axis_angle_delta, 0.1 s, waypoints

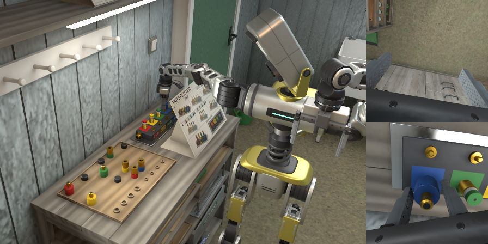R -285 -677 899, 0 0 -100, 94 34 0, 46. L 381 136 1311, 0 0 -100, 0 100 0, 110. Base. Camera 1304 151 1857, -79 -35 -51, -44 90 6

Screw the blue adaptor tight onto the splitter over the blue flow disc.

right position: 0.0 0.1 0.0; rotation: 0.00 0.00 1.00 14.4
left position: 0.0 -0.1 0.0
base: 0.1 0.0 0.0
